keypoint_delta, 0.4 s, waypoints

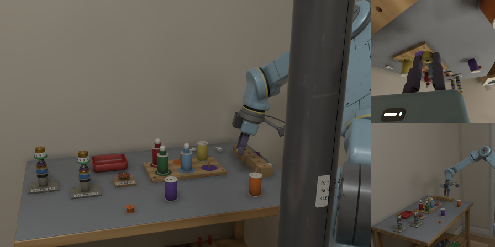R 152 411 1148, -26 96 0, 1 0 -100, 19. Base. Camera 1297, 0 28 96, 100 0 0

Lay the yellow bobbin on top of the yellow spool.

R431486569500500497500500506
